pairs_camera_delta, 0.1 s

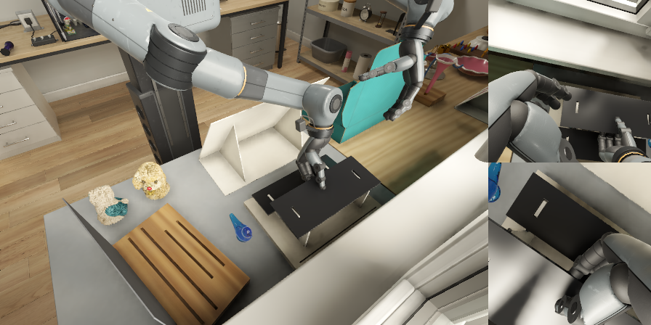R 199 60 680, 33 94 -7, -38 20 90, 2, tips 18 34 123, 24 54 124, 6 51 123, -13 51 120. L 325 -160 611, -75 58 32, -64 -75 -13, 96, tips 17 13 122, 29 -106 123, 6 -107 125, -18 -107 121. Base. Camera 665, 0 -68 -73

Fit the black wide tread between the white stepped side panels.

R: position x=-2 y=+5 z=+8 rotation rx=+2.0 ry=-1.2 rz=+1.0 grip=-2 thumb thumb_x=+5 thumb_y=+42 thumb_z=-23 index index_x=-2 index_y=-24 index_z=-13 middle middle_x=+0 middle_y=-8 middle_z=-5 ring ring_x=+0 ring_y=-3 ring_z=-1 | L: position x=+1 y=+1 z=+0 grip=-1 thumb thumb_x=+0 thumb_y=+0 thumb_z=+0 index index_x=+0 index_y=-1 index_z=+0 ring ring_x=+0 ring_y=+0 ring_z=+0 | base forward=+0 left=+0 turn_left=+0.0
